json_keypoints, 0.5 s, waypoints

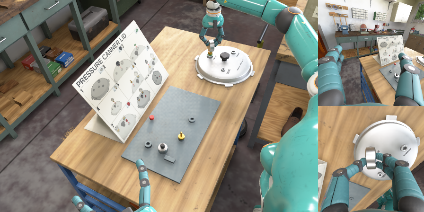R 526 -556 967, -1 -1 -100, -83 -56 1, 16, tips 0 -17 145, 12 16 146, -12 17 146. L 451 288 1182, 88 -47 -7, -47 -88 2, 126, tips 0 75 145, 12 -74 147, -12 -74 147. Base. Camera 211 446 1709, 35 -56 -75, -88 -47 -7
{"right": {"points": [527.0, -554.8, 1086.8, 541.2, -545.9, 966.6, 511.4, -566.2, 967.0], "thumb": [0.0, -16.8, 144.8], "index": [11.5, 16.3, 146.4], "middle": [-11.5, 16.6, 146.3]}, "left": {"points": [345.3, 344.2, 1190.9, 416.6, 223.3, 1183.8, 485.1, 352.3, 1180.3], "thumb": [0.0, 75.1, 145.4], "index": [11.5, -74.1, 146.5], "middle": [-11.5, -74.1, 146.5]}, "base": [0.0, 0.0, 0.000]}

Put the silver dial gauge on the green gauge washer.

{"right": {"points": [528.9, -554.3, 1086.7, 537.0, -558.9, 966.6, 517.7, -550.1, 966.9], "thumb": [0.0, -4.2, 141.0], "index": [11.5, 4.3, 141.4], "middle": [-11.5, 5.5, 142.2]}, "left": {"points": [345.2, 344.3, 1190.7, 416.4, 223.3, 1183.8, 485.1, 352.2, 1180.0]}, "base": [-0.1, 0.1, 0.000]}
